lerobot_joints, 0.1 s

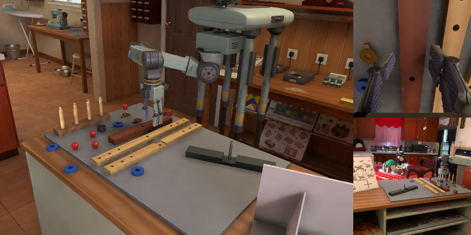R joints 50 101 -78 114 -75 96 -117, 653 68 55, 1 0 -100, -6 100 0, 58. Torso joints 617. Base. Camera 1354 914 556, -64 -65 -41, -72 69 4
{"j1.pos": 49.8, "j2.pos": 100.9, "j3.pos": -77.7, "j4.pos": 114.5, "j5.pos": -75.2, "j6.pos": 96.2, "j7.pos": -116.5, "grip.pos": 48, "t1.pos": 617.3, "forward.pos": 0.0, "left.pos": 0.0, "turn_left.pos": 0.0}

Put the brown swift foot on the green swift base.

{"j1.pos": 49.4, "j2.pos": 100.2, "j3.pos": -79.2, "j4.pos": 114.9, "j5.pos": -76.2, "j6.pos": 95.2, "j7.pos": -115.0, "grip.pos": 48, "t1.pos": 617.3, "forward.pos": 0.0, "left.pos": -0.1, "turn_left.pos": 0.0}
